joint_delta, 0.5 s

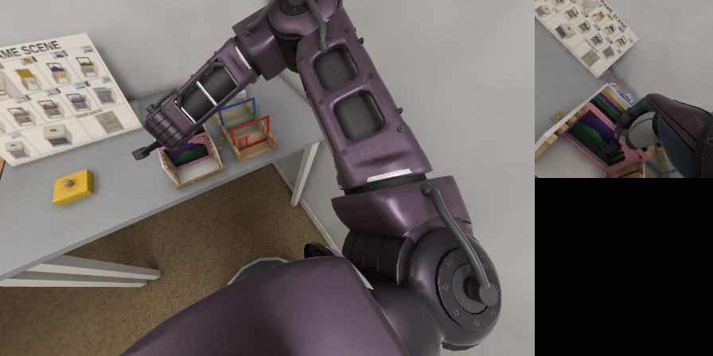R joints 112 12 -121 108 49 -66 108, 538 40 127, 22 -2 -97, 97 8 22, 0, tips 13 35 103, 20 43 105, 5 43 105, -8 36 47, -18 35 43. Torso joints 595. Base. Camera 114 -30 501, 48 -22 -85, -42 -91 0

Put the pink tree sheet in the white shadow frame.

R497500498502495499504500t500498500i500502500m500502500r500499500l500500500 B500500500
